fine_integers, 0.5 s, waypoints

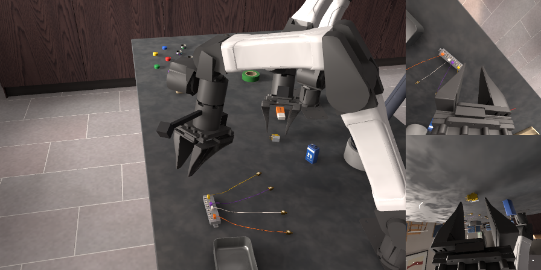R 210 -103 28, 14 52 -84, -97 24 -1, 48. L 463 129 95, 16 16 -98, 66 -75 -1, 34. Camera 459 740 599, -5 -82 -57, -100 5 1
20991,-10312,2844,-16353,20907,4666,4791,46327,12948,9503,-28379,-10717,-3089,3372

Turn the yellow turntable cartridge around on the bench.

21080,-10417,1457,-16260,20970,4676,4791,46321,12920,9495,-28380,-10716,-3087,3373
